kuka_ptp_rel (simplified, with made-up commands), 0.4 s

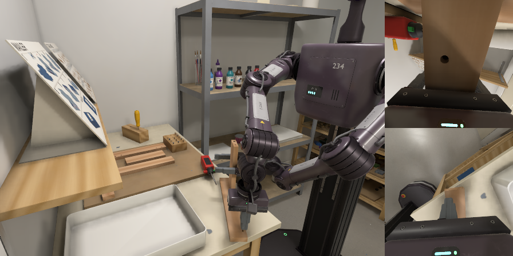R joints 81 -18 -116 39 -70 11 91, 519 83 48, -1 -3 -100, 87 -50 1, 0. L joints 52 -1 -133 76 78 -41 51, 464 -160 128, 87 -50 2, 50 87 -1, 92. Torso joints 784. Base. Camera 894 485 574, -41 -84 -36, -90 44 -1

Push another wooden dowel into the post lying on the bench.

R: PTP_REL {A1 8.30, A2 5.35, A3 1.29, A4 14.41, A5 -1.01, A6 1.73, A7 -4.99}
L: PTP_REL {A1 -2.95, A2 2.16, A3 1.07, A4 3.68, A5 3.76, A6 3.12, A7 -6.24}
SET_torso({t1 1.2})
SET_base({forward 0.4, left 0.0, turn_left 0.01})
